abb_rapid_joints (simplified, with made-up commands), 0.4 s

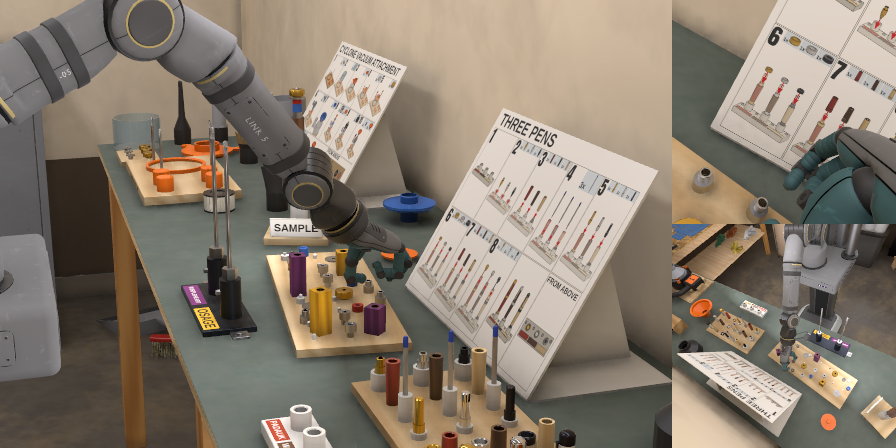R joints -10 55 7 85 34 -2 -11, 615 177 828, 3 32 -95, 100 -10 0, 16, tips 14 19 90, 14 59 91, 5 37 62. Torso joints 577. Base. Camera 144 -1222 1339, 27 92 -28, 96 -29 -1
MoveAbsJ [-9.5,55.4,6.6,85.5,34.2,-2.0,-11.4], v10, fine, tool0;
g_MoveTo 16.1;
Set_thumb [13.8,19.2,90.3];
Set_index [14.1,59.0,91.1];
Set_middle [4.9,36.8,62.3];
Set_torso [577.4];
Set_base [0.0,0.0,0.0];

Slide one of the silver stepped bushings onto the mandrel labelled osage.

MoveAbsJ [-11.5,62.3,5.2,78.2,34.7,-1.7,-10.8], v80, fine, tool0;
g_MoveTo 16.0;
Set_thumb [13.8,19.0,90.3];
Set_index [13.9,58.3,91.6];
Set_middle [4.9,36.9,62.4];
